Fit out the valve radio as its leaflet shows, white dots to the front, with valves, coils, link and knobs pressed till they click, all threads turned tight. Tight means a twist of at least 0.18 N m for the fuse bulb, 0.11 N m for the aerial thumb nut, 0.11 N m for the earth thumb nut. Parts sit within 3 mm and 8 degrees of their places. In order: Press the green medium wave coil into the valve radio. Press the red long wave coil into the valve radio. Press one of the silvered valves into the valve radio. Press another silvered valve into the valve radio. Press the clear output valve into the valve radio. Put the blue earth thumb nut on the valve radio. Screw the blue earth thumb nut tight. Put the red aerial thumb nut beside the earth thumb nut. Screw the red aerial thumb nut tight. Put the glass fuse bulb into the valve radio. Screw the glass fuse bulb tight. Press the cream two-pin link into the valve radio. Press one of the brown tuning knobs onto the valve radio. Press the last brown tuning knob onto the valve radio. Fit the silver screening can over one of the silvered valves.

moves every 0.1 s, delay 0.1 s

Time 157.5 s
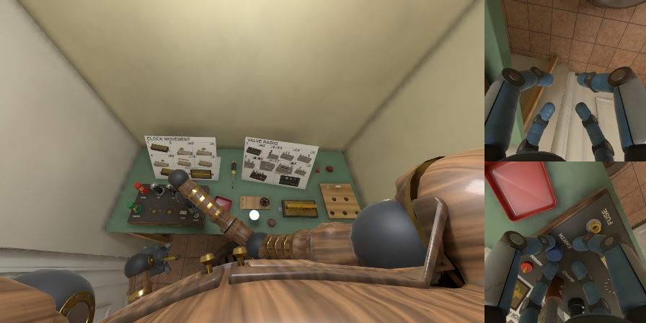C557 R438722324500600499401500485044t500467679i531499679m500530679r470500678e520669265 L399741259482598512578521442059t500540679i539500679m500461679r461500679e459649161

R526500521t500502500
R505501534r508495498
R480500524t500499500r503499499
R468500503m495493497
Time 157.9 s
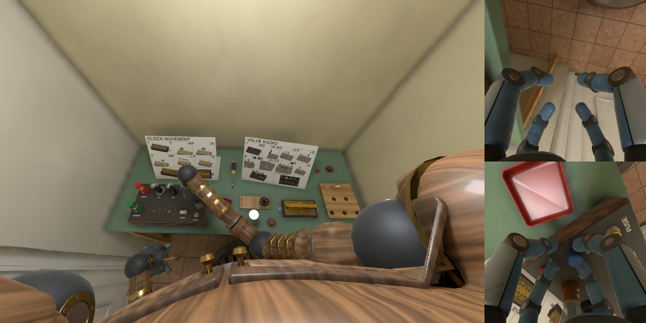C557 R443723333500600499401500485044t500470679i530500679m502534680r469500679e523671267 L398741260482598512578522442059t500540679i539500679m500461679r461500679e458649162

R477498478m499498499
R498498465i492505498
R522499474t500504499i497502499
R535499495t500507498i500501500
